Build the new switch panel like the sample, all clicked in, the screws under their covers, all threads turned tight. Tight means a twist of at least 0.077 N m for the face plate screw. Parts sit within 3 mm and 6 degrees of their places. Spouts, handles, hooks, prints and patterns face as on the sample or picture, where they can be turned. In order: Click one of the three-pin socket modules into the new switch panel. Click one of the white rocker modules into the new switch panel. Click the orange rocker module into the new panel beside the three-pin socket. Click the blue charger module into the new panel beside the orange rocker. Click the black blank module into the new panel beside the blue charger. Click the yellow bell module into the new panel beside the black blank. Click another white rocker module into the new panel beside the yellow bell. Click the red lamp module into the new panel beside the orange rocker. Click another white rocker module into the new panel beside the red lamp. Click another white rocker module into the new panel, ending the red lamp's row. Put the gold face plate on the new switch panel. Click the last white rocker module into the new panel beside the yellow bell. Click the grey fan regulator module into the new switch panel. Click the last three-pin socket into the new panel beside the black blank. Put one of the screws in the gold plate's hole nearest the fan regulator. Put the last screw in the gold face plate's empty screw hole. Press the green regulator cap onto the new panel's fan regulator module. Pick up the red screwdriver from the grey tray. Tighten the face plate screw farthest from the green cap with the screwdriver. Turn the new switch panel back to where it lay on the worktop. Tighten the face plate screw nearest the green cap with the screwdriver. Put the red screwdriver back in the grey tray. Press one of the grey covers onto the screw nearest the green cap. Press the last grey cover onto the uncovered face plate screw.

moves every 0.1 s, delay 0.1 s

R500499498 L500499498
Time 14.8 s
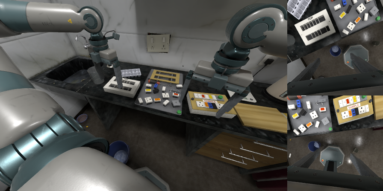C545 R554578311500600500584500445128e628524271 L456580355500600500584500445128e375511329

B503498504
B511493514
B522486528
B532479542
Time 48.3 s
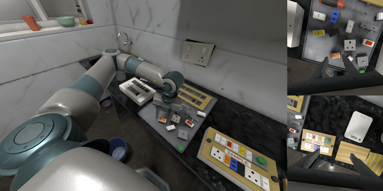C545 R632576259500600500584500445128e656539184 L527624326500600500593500462057e458557374

hold
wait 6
L499505499
L499510499
L499514499
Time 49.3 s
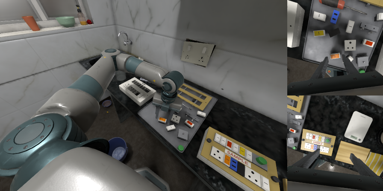C545 R632577259500600500584500445128e656539184 L527624326500600500593500462057e458557374

L498514499
hold
hold
L499501500
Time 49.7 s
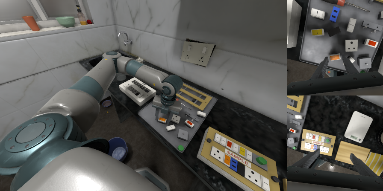C545 R632577259500600500584500445128e656539184 L527629326500600500593500462057e458561374

hold
L499500500499500500460
L499499499499501500460
L498499499500500500490
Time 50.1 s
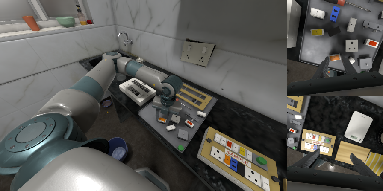C545 R632577259500600500584500445128e656539184 L527629326500600500593500462045e457561374

L498499499500500500490
L499491500500500500490
L499476500
L497461503500498500500
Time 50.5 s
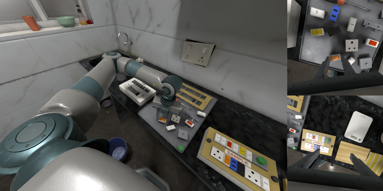C545 R632577259500600500584500445128e656539184 L527629326500600500593500462045e457561374

Re500499502 L492451508500493500500e490465501
L484454519500487500500
L473467534500481500500
L464481545500478500500
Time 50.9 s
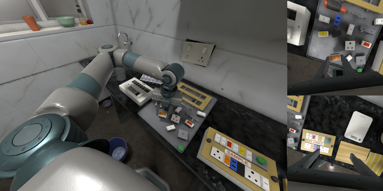C545 R632577259500600500584500445128e656539184 L525615328500600500595500468045e454551375

L458492551500477500500
L457497553500477500500
L457499553501477501500e439501489
L458499553501476501500e444501487
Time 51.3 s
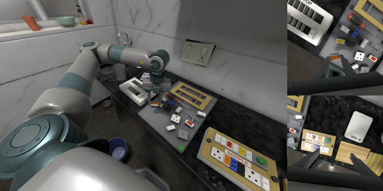C545 R632577259500600500584500445128e656539183 L513611344500600499600500493045e433549373

L458499553501476501500e448499485
L458500553501476500500
L458500553501477500500
L457498553501477500500
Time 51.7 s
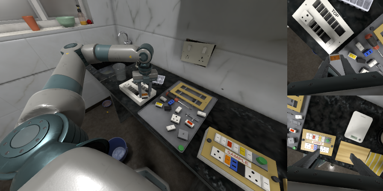C545 R632576259500600500584500445128e657539184 L500610362500600499598500521045e415549368

L457499553501476500500
L458500553501476500500e473502487
L458501553501476501500e476501488
L462504548501477501500e483501491
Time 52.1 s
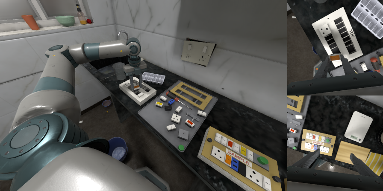C545 R632575259500600500584500445128e657539184 L486610380501600499588500547045e403550363

L468511539501479501500e488502493
L478512527501484500500e493503496
L488508515
hold
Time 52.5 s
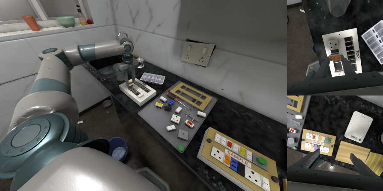C545 R632577259500600500584500445128e657539183 L475614394500600499574501567045e397551360

hold
hold
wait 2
L501499498
hold
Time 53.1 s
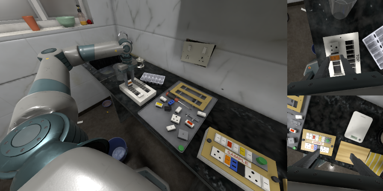C545 R632576259500600500584500445128e657539184 L474615396500600500572500569045e397552359

hold
hold
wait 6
L500505499
L499510498
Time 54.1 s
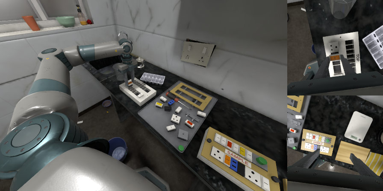C545 R632576259500600500584500445128e657539184 L474615396500600500572500569045e397552360

L499515498
L499515499500499500500
L499517499
L500519499
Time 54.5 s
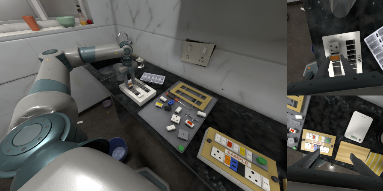C545 R632576259500600500584500445128e657539184 L474619396500600500572500569045e397553359

L500521499
L500523499
L500519499
hold
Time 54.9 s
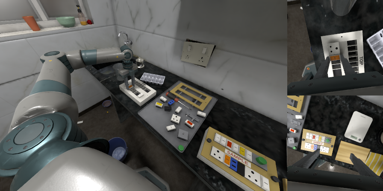C545 R632577259500600500584500445128e657539184 L474623396500600501572500570045e397555360

hold
hold
L499507499
L499501499
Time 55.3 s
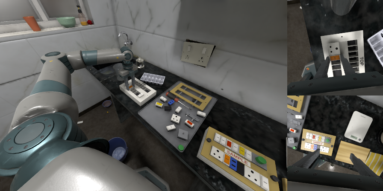C545 R633577260500600500584500445128e657540185 L474625397500600501572499570045e397555361

L499500499
L500499499499501501512
hold
hold
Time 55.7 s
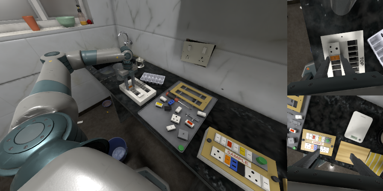C545 R632576259500600500584500445128e657539184 L474624396500600500572500570045e397555360

L499499498500500500500
L499496498
L501485498
L507473496
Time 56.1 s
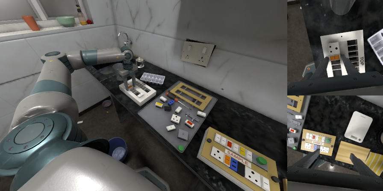C545 R632576259500600500584500445128e657539184 L474624396500600500572500569057e397555360

L523473489500501500500
L541481480
L554491474500502500500e541496519
L560496471500502500493e548497522
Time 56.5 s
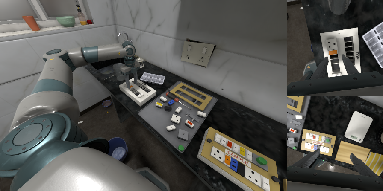C545 R632576259500600500584500445128e657539184 L480617393500600500572500569057e401553362

L561499471500502500500e551498521
L561499470e552497519
L561499470500502499500
L561499471
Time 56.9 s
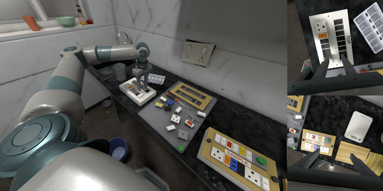C545 R632577259500600500584500445128e657539184 L500616383499600500574500567050e417552369

L561499471500502499500
L561499471
L561500471500502500500
L561500471
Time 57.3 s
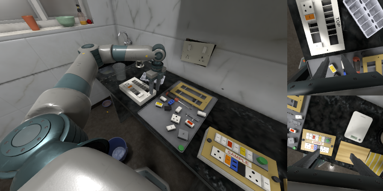C545 R632576259500600500584500445128e656539184 L518616375500600500575500566050e436551373

L560504471500502499500
L557509472500502499500
L544518478e548510497
L530525485e533512497
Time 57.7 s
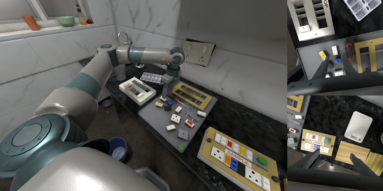C545 R632576259500600500584500445128e656539184 L541617365499600500576500564050e457552375

L514521492
hold
hold
hold
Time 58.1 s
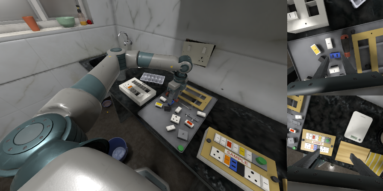C545 R632577259500600500584500445128e656539183 L549624361499600500577500564050e465556374

hold
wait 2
L498499500
L497499501
hold
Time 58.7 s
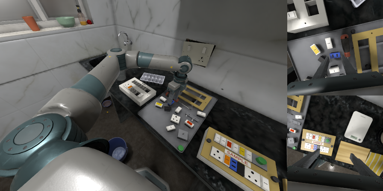C545 R632577259500600500584500445128e656539183 L549625361500600500577500564050e465556374

hold
hold
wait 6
L499505500500501500500
L499510500
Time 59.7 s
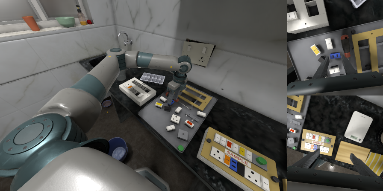C545 R632577259500600500584500445128e656539183 L548625361500600500577500564050e464556374

L499514500
L499513500
L499509500
hold
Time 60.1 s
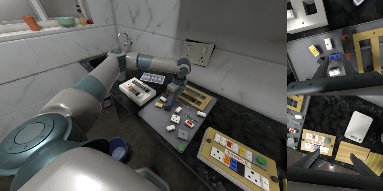C545 R632577259500600500584500445128e656539183 L549628361500600500577500563050e464558374

hold
hold
L499499499500500500460
L499499499500500500460
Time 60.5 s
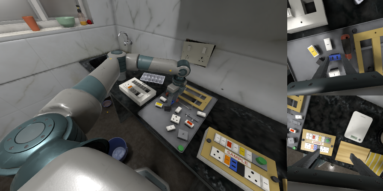C545 R632577259500600500584500445128e656539183 L549630361500600500577500563050e464559374

L499499500500500500490
L499499500500500500490
L499491500500500499490
L499476499
